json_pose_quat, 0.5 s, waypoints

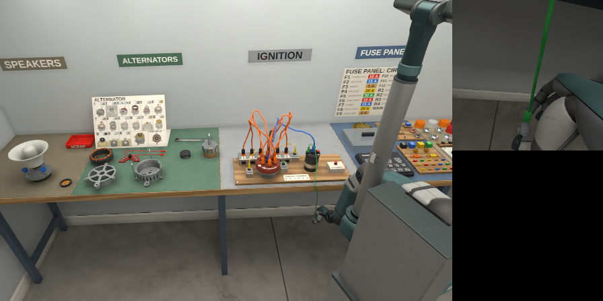R 134 576 608, -36 35 -86, 70 72 0, 8, tips 17 31 106, 18 63 108, 6 44 74. Base. Camera -721 -309 1895, 30 76 -58, 92 -39 -2
{"arm": {"position": [0.134, 0.576, 0.608], "rotation": [0.240, -0.363, -0.895, -0.100], "gripper": 0.008, "thumb": [0.017, 0.031, 0.106], "index": [0.018, 0.063, 0.108], "middle": [0.006, 0.044, 0.074]}, "base": [0.000, 0.000, 0.000]}

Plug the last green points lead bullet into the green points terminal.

{"arm": {"rotation": [0.241, -0.363, -0.895, -0.100], "gripper": 0.000, "thumb": [0.018, 0.036, 0.106], "index": [0.019, 0.056, 0.108]}}
